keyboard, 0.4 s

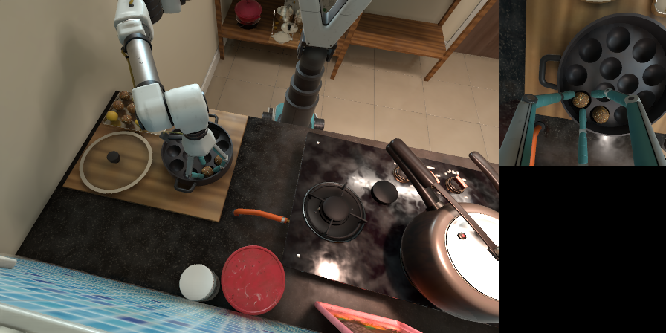R -116 711 355, 1 100 0, 54 0 84, 38, tips 0 -25 199, 23 13 200, -22 13 199. Base. Camera 759, 2 89 46, 100 -2 0

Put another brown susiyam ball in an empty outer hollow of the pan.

> a24 r31 w30 e3 z8 thumb 0 -3 0 index 3 2 0 middle -3 1 0
